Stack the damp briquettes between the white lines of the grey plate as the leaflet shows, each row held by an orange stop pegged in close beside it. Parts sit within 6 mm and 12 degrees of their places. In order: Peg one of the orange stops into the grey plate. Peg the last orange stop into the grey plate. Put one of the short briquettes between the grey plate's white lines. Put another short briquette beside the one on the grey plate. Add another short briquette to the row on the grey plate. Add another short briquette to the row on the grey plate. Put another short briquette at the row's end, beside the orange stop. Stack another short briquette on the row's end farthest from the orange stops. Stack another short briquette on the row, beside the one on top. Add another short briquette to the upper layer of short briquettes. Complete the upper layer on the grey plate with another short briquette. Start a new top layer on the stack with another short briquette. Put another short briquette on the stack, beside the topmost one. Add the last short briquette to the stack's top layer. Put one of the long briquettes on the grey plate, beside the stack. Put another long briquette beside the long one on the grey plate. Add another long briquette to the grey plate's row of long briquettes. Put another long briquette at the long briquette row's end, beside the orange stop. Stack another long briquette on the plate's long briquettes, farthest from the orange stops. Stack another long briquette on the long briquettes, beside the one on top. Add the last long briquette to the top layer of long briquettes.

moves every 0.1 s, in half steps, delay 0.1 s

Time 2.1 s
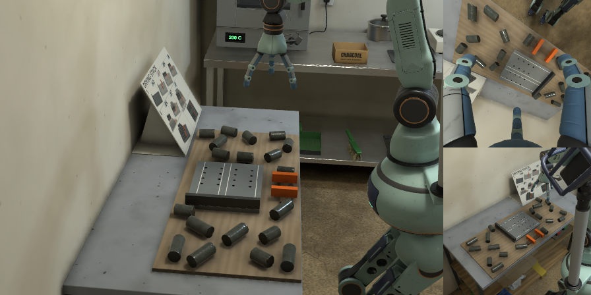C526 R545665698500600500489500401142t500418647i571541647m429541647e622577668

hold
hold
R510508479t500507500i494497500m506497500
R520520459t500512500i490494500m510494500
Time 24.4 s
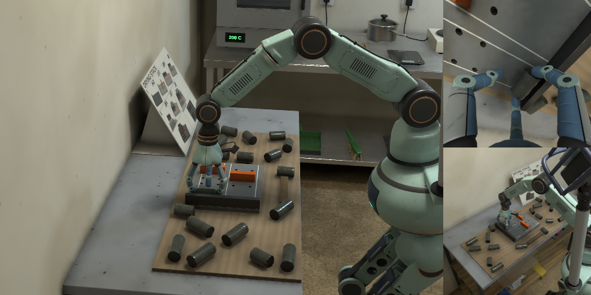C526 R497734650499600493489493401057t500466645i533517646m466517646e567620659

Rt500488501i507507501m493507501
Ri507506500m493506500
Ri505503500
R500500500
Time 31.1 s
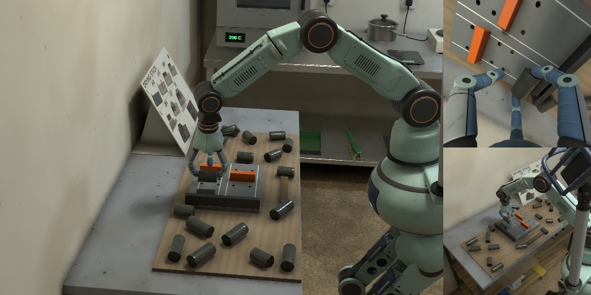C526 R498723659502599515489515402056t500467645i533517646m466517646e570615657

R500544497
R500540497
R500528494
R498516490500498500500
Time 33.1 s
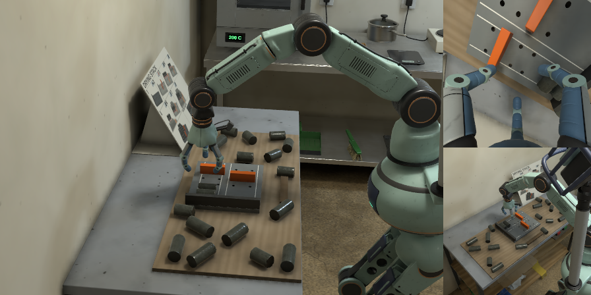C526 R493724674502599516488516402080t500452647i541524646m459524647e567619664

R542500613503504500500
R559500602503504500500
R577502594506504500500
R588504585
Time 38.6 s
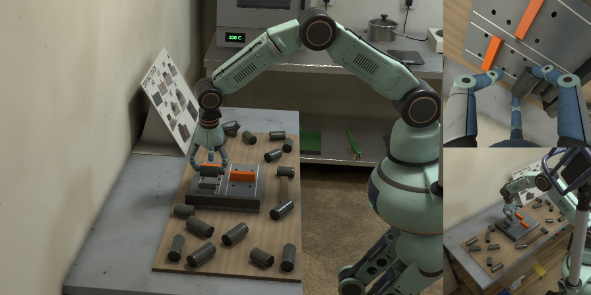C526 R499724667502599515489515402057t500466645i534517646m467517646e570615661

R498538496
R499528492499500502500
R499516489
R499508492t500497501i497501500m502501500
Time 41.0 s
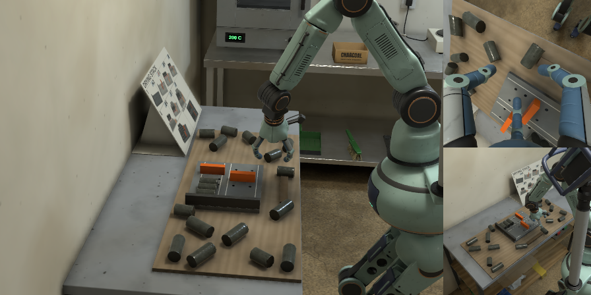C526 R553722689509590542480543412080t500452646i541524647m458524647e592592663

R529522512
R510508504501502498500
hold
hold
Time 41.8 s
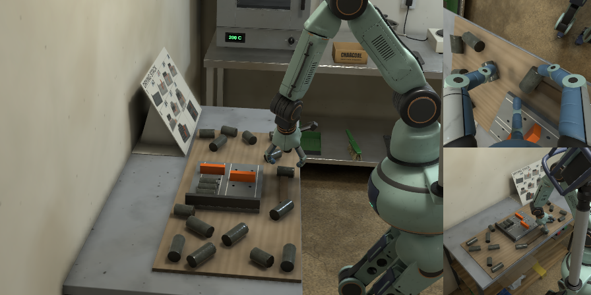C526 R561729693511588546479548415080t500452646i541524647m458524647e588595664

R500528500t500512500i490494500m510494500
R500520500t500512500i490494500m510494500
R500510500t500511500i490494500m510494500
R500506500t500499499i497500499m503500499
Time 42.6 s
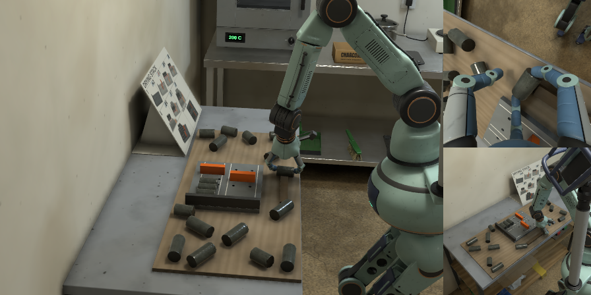C526 R561736693511588546479547415057t500465646i533516646m466516646e583599664

hold
R502480501
R497456500
R478438494500498500500
R457432486
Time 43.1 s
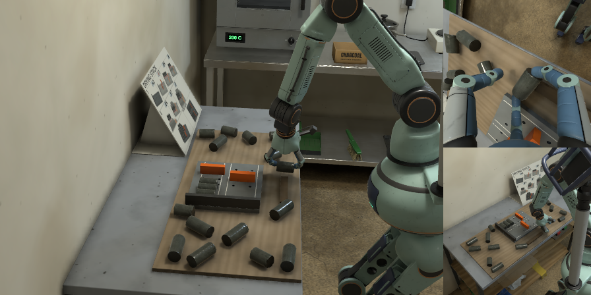C526 R561730693511588546479547415057t500465646i533517646m466517646e586596664

R425440477500496500500
R400456471498494499500
R386470466497492500500
R384482465497492500500
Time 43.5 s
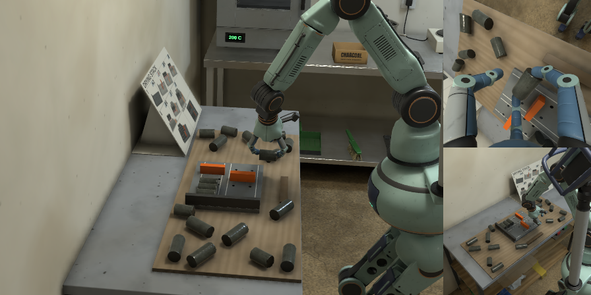C526 R543718688510588546482547413057t500465646i533517646m466517646e590593662

R380490464499494502500
R380498464499492502500
R384508465497492503500
R390516468497492503500
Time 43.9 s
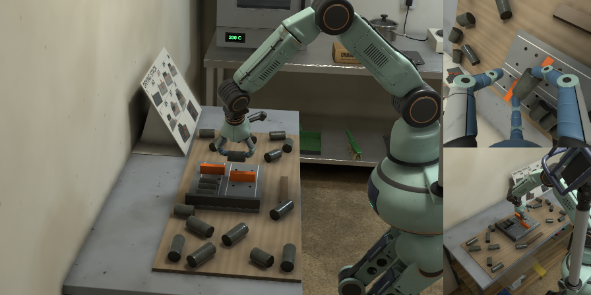C526 R520716681508589545487545412057t500465646i533517646m466517646e579603659

R412526473
R444530482499496502500
R471522491
hold
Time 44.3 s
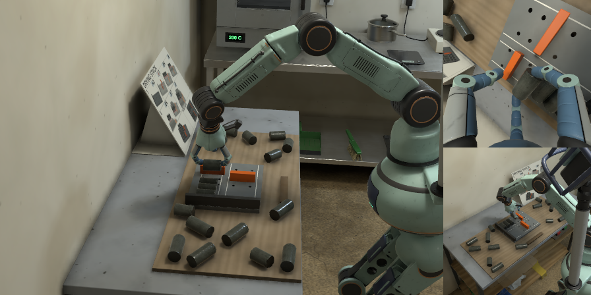C526 R500722675506590543490544411057t500465646i533517646m466517646e569617656

hold
hold
R499500502
hold
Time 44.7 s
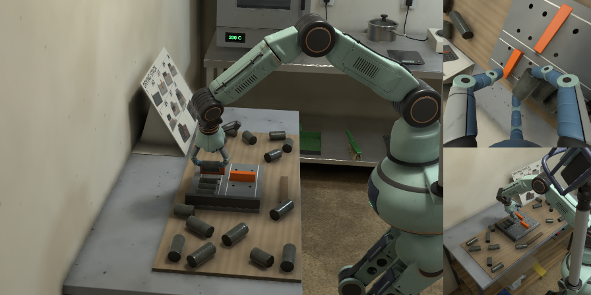C526 R500722675505590543490544411057t500465646i533517646m466517646e568617656

hold
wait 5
R500518500499502502500
R502536501
R503542500500502500500
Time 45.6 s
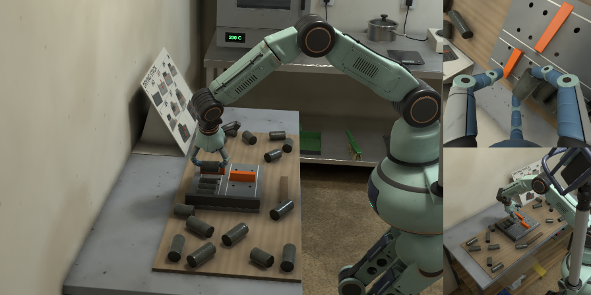C526 R500723675505590543489543411057t500465646i533517646m466517646e568618656

R500540497
R499528492
R499516489i495499499
R499508492t500497501i498501500m502501500
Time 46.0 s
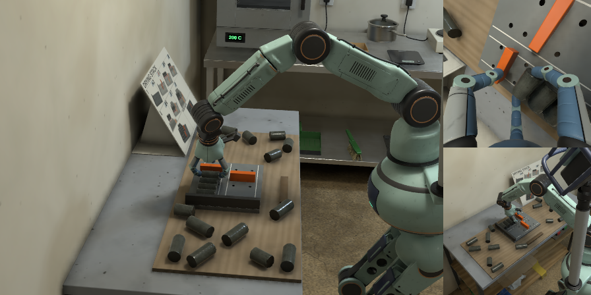C526 R500732674505590543489543411057t500465646i533517646m466517646e565623655

Rt500492501i503505501m497504501
R500504500t500489501i507507501m493507501
Rt500491500i507507500m493507500
Rm495504500
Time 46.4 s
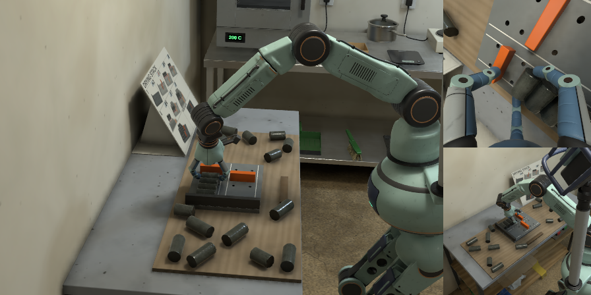C526 R500733673505590543489543411068t500458647i536520647m463520647e565624655

hold
Ri501500500
hold
R500488500
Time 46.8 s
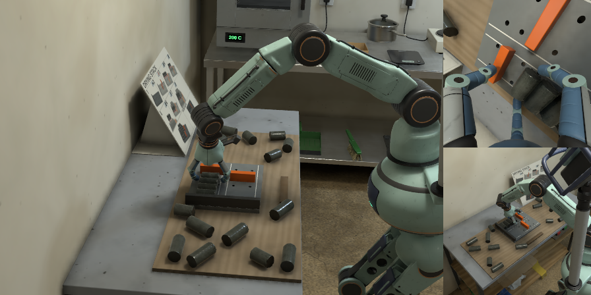C526 R500733673505590543489543411079t500453646i541524646m459524647e565624655

R500466500
R507456517497492500500
R522458548492480501500
R541468578486468498500
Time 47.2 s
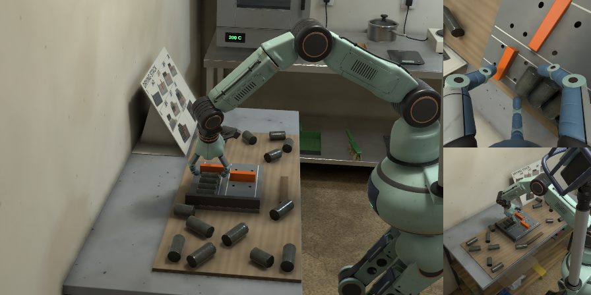C526 R500728674505590543489543410079t500453646i541524646m459524647e567619656

R558482598483458495500
R572494603483452493500
R582498598481452491500
R590500592482454490500
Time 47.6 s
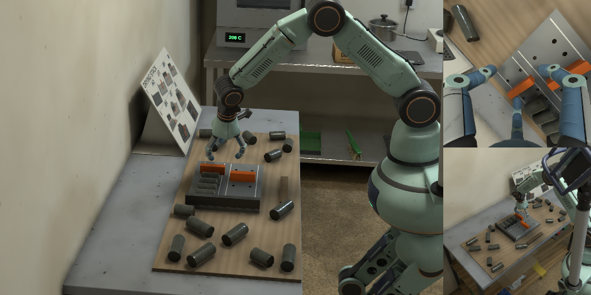C526 R512723694495595531519532407079t500453646i541524646m459524647e578605668

R595504589485456490500
R599508581486458488500
R603510574488460487500
R593516560491464489500
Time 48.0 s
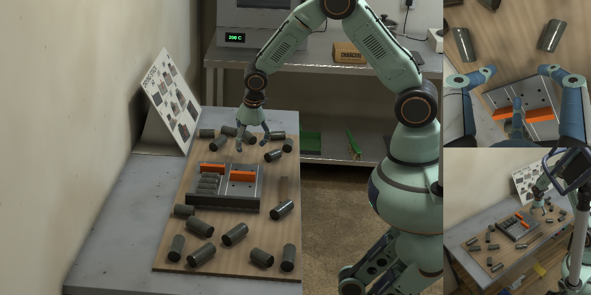C526 R532724712494598518550518415079t500453646i541524646m459524647e588597680

R571520543494474492500
R547518525498484493500
R519510509
R504502501500498497500
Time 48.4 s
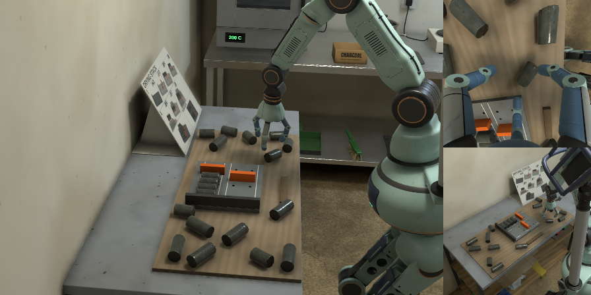C526 R548728722497599511567511426079t500453646i541524646m459524647e593595687

R500500500
hold
hold
R500514500500502500500
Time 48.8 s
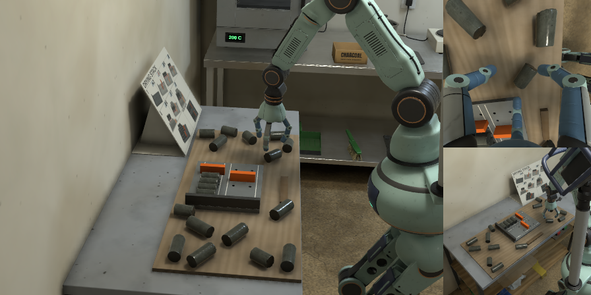C526 R549728722498599511568510427079t500453646i541524646m459524647e593595688

R500530500500504500500t500501500i499500500m501499500
R500538500t500504500i494497500m506497500
R498538499t500505500i496498500m504498500
R500530500t500512500i490494500m511494500
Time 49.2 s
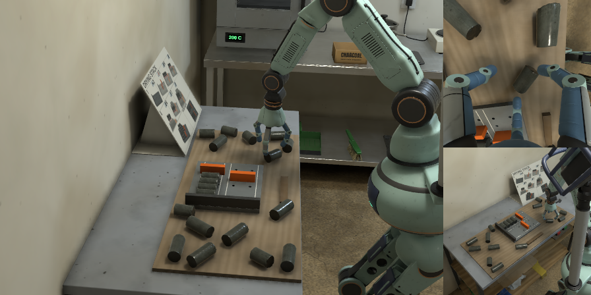C526 R549733722498599511566510426076t500454646i540523647m460523647e590598689

R500518500t500512500i490494500m511494500
R500510500t500505500i496498500m504498500
Rt500499500i496499499m503499499
Rt500499499i494498498m506498498
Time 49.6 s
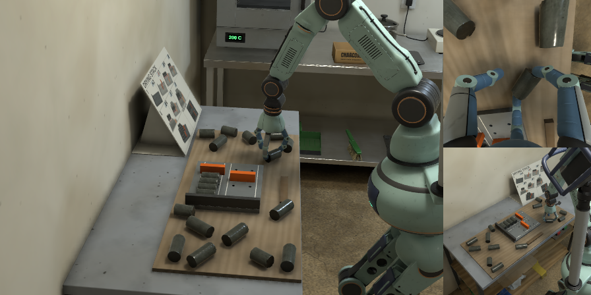C526 R549737722498599511566510426058t500466647i534518647m467518647e587601690

hold
R500502500t500501499
hold
hold
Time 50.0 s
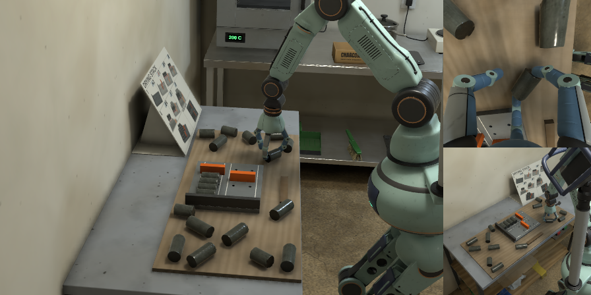C526 R549738722498599511566510426058t500465646i534517646m467517646e587601691

R500480500
R497458497502502501500
R486436488503508503500
R468426472505516504500
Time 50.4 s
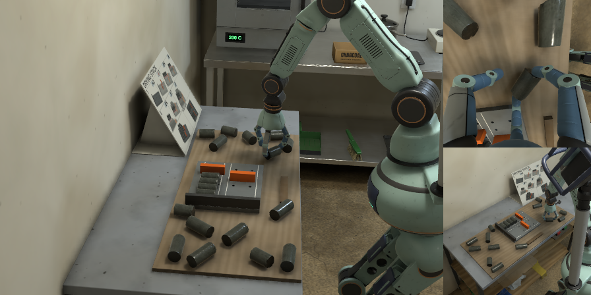C526 R549734722498599512566510426057t500465645i534517646m467517646e590599689

R443436453510528506500
R420450433513538509500
R408466422516544509500
R407478421517546507500
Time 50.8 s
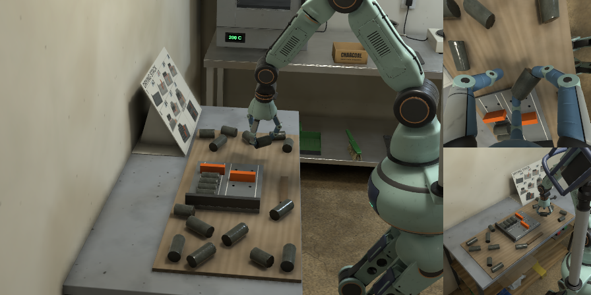C526 R537720712496598519550519415057t500465645i534517646m467517646e593593679

R404488418517548507500
R402496417519550506500
R405508420520548504500
R408516422519546503500
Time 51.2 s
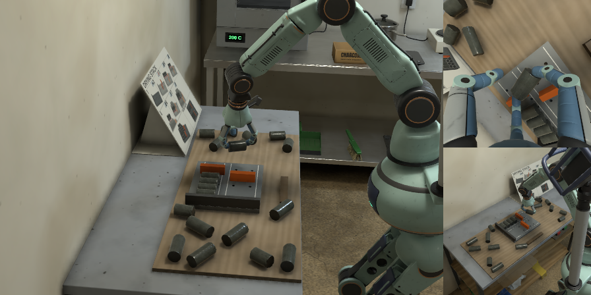C526 R517716696501594533517532407057t500465645i534517646m467517646e582601669

R429526441514534502500
R454532462509522502500
R476522482504512501500
R494506495502504501500
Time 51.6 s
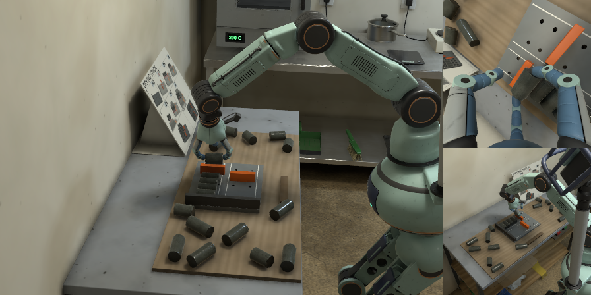C526 R502721683511590542492543410057t500465645i534517646m467517646e568618660

R500500500
hold
hold
hold
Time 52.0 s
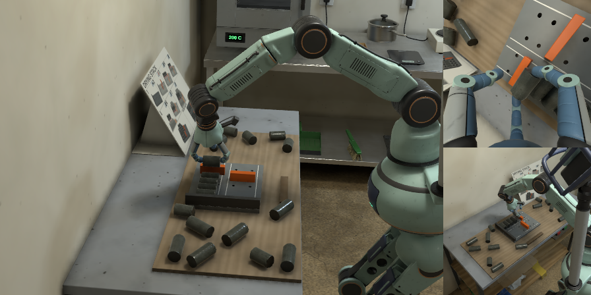C526 R501722682511590542490543411057t500465645i534517646m467517646e567620659

hold
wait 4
R500518500
R498536499
R497544500
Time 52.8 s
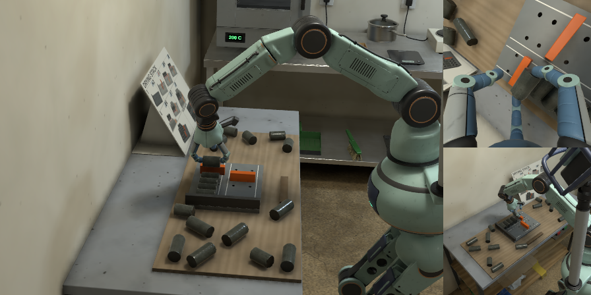C526 R501724682511590542490543410057t500465645i534517646m467517646e566620659

R497540500
R500528500
R501514498m505499499
R501508498t500497501i497501500m502501500
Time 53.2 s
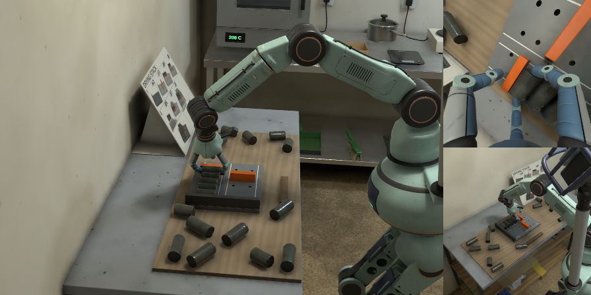C526 R500732682511590543490544411057t500465645i534517646m467517646e564625659

R500506500t500492501i503504500m497504500
Rt500489501i507507501m493507501
Rt500491500m493506500
Rt500495500
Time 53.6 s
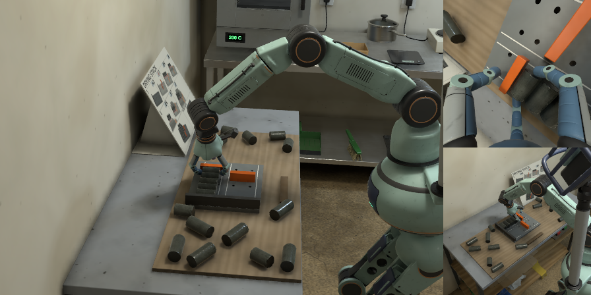C526 R500733682511590542490543410068t500458646i537520646m464520647e563626659

hold
R500496500
R500476500
R501456496t500499500
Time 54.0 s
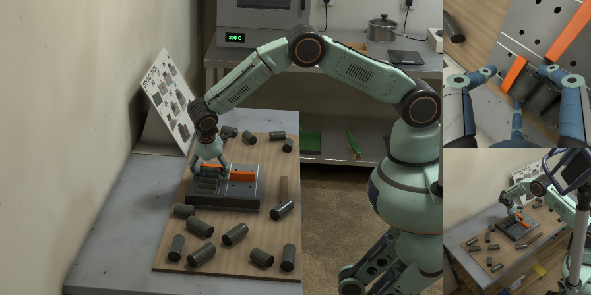C526 R500733682511590542490543410078t500453646i541524647m459524646e563626659

R511448470497506500500
R523452440494510500500
R532464411492514503500
R538478390489518504500
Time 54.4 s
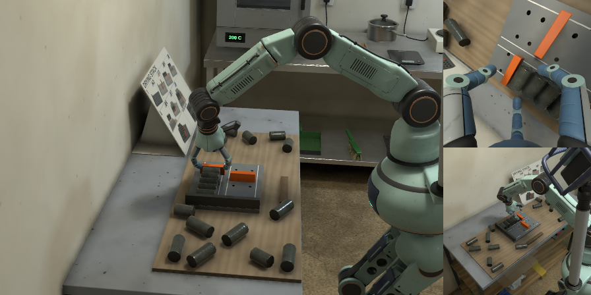C526 R503723676512591540486541410079t500452646i541524647m459524646e567619657

R542488382489520504500
R542492382489520504500
R542496380489522504500
R543498375488522505500
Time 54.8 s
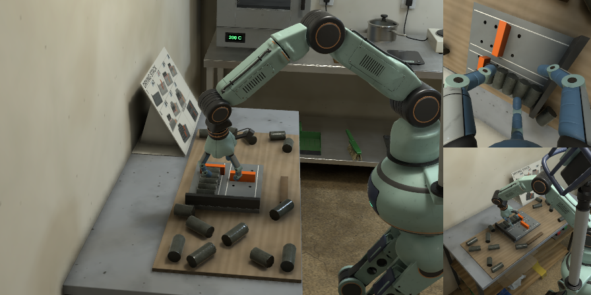C526 R511719651513594532473534410079t500452646i541524647m459524646e573612648

R544500377488522505500
R543502381488520505500
R542504380489520506500
R542506380489520506500
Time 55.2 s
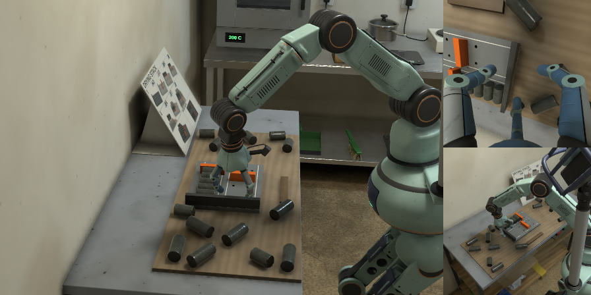C526 R519719628513596523459527413079t500452646i541524647m459524646e577610639

R543510378489522506500
R543512381489520506500
R544516379489520509500
R541522387489520509500
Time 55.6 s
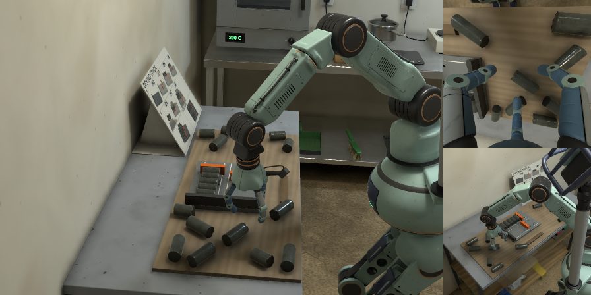C526 R530721598511598514444518419079t500452646i541524647m459524646e582610629

R532530409492516506500
R523534438495510503500
R511522470
R502508491499502502500
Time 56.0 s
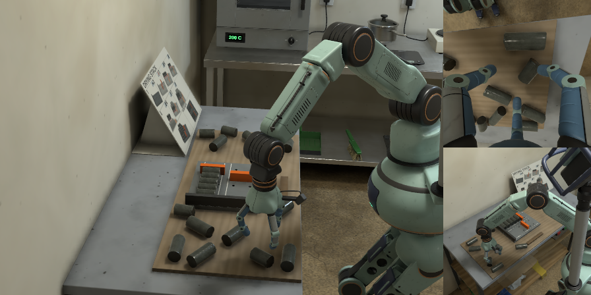C526 R536727578507599508434511426079t500452646i541524647m459524646e584613619

hold
R500500500
R500502500
R502516501
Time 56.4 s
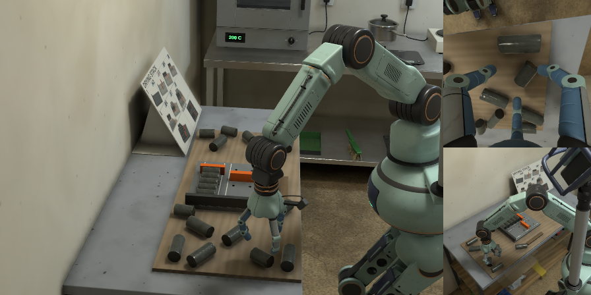C526 R537728577506599508433510426079t500452646i541524647m459524646e584614619

R503530503498502499500t500501500i499499499m501499500
R503536503t500504500i494497499m505497500
R502538501t500505500i496498500m504498500
R500530500t500512500i490494500m510494500
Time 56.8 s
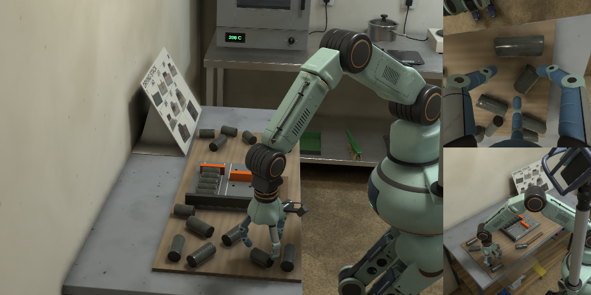C526 R537734577507599507432510427073t500454646i538522646m461522646e583616618

R500520500t500512500i490494500m510494500
R500510500t500508500i494496500m507496500
Rt500499499i497499499m503499499
Rt500499499i494499498m506499498
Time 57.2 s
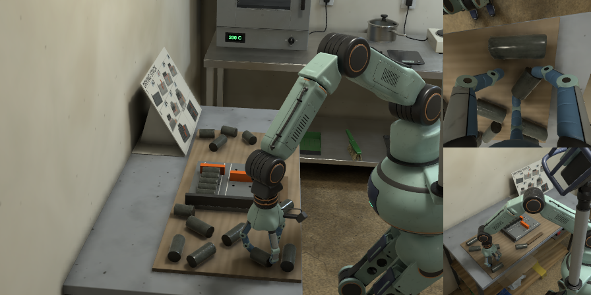C526 R537737577507600507432510427057t500466646i533517647m466518647e582619617

Rt500499499
hold
hold
R500484500
R499462504
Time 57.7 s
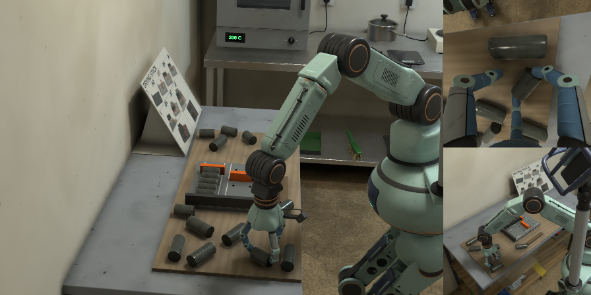C526 R537737577507600507432510427058t500465645i533517646m466517646e582619617

R492440515500496500500
R484430534500492500500
R469436560501486498500
R456448584503480500500
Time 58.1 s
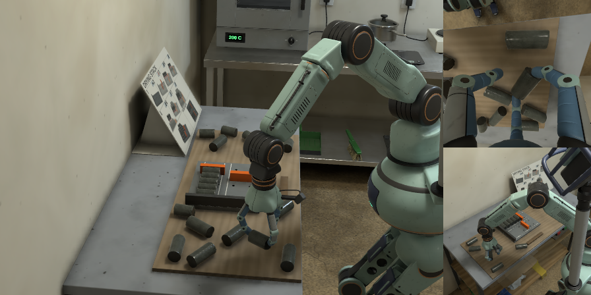C526 R535724583506600507436509424058t500465645i533517646m466517646e584612621

R448462596503478500500
R446470601503476497500
R444478603503474497500
R444482603503474500500
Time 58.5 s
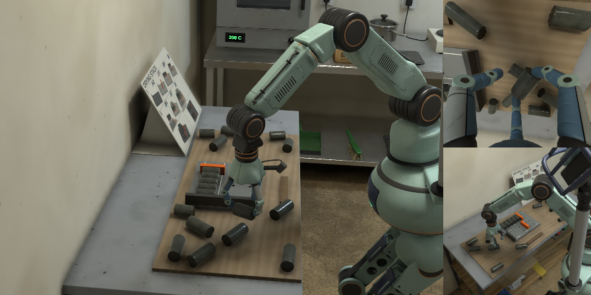C526 R524717603506599509450511414058t500465645i533517646m466517646e583607632

R446488604503476500500
R446490604503476500500
R445494606504474501500
R446498604504474501500
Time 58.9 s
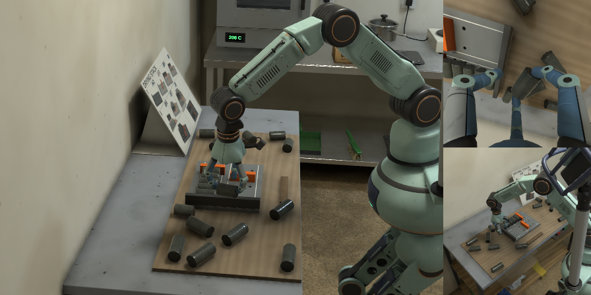C526 R512714626505599511467512406058t500465645i533517646m466517646e579607642

R446500604503474500500
R447504600503476500500
R457508579503482500500
R470512556503486500500
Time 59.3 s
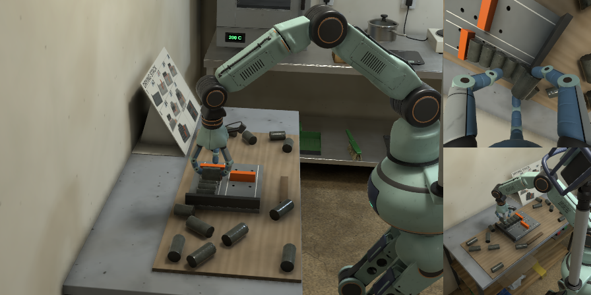C526 R501714648503599514485514402058t500465645i533517646m466517646e574610652

R485508529
hold
hold
hold
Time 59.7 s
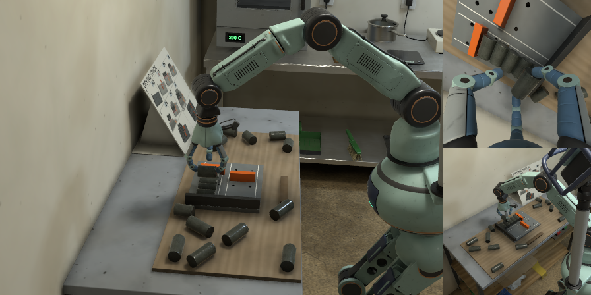C526 R498716654502599514489515402058t500465645i533517646m466517646e572613655

hold
hold
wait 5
R500516500500500503500
R502534501
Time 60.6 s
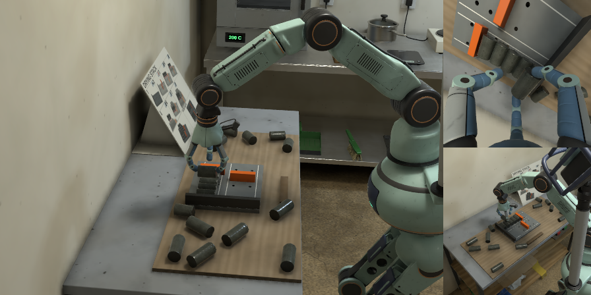C526 R498716654502599515489515402058t500465645i533517646m466517646e572613654

R502542501
R500540500
R500530497
R500516494m505499499
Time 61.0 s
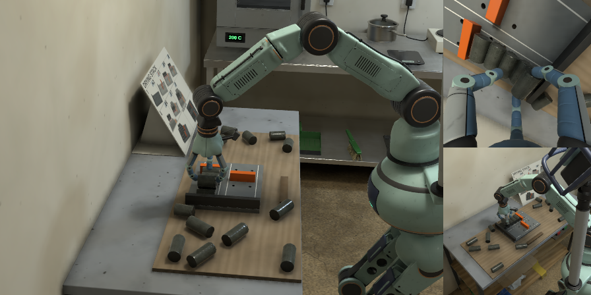C526 R498725654501599515489515402058t500465645i533517646m466517646e570616654

R498506496t500497501i498501500m502501500
R500506500t500492501i504504501m497504501
Rt500489501i507506501m494506501
Ri507506501m493506501
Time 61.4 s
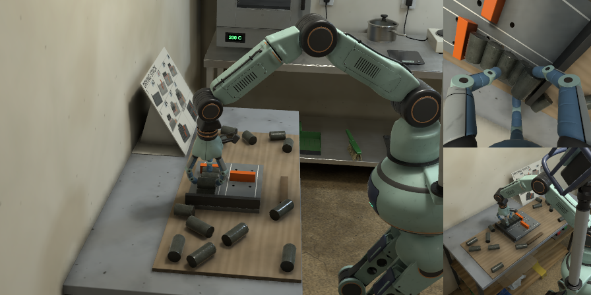C526 R498726653501599515489515402065t500459646i535519646m464520646e569617654

Rm495503500
Rm498501500
R500496500t500499500
R500478500
